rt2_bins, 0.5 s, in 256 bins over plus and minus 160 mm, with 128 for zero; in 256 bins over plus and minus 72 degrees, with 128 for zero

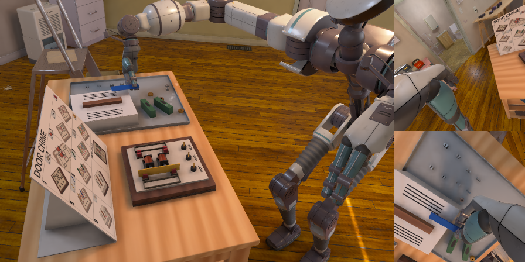R 574 -651 85, 28 86 -43, -14 -40 -90, 0, tips 21 49 153, 33 66 154, 9 68 154. L 617 291 294, 0 0 -100, -100 -9 0, 119, tips 22 14 152, 30 -130 154, 6 -130 154. Base. Camera 1180 470 732, -54 -62 -57, -78 63 5

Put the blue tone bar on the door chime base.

0 127 127 134 126 129 129 255 128 128 128 128 128 128 128 128 128 128 128 128 128 128 128 0 128 128 128 128 128 128 128 128 128 128 128 128
